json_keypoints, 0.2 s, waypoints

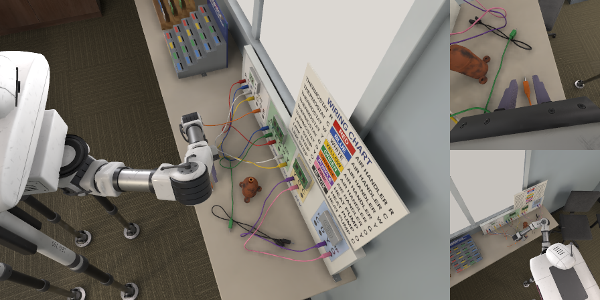R 614 46 817, 18 -69 -70, -97 -25 0, 32. Base. Camera 609 -462 1850, 6 52 -85, 99 -12 0
{"arm": {"points": [593.0, 129.1, 900.8, 639.5, 52.9, 816.5, 589.3, 39.8, 816.6]}, "base": [0.0, 0.0, 0.000]}

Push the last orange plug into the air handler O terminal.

{"arm": {"points": [593.4, 129.4, 898.2, 640.0, 53.6, 813.7, 589.9, 40.3, 813.8]}, "base": [0.2, 0.1, 0.000]}
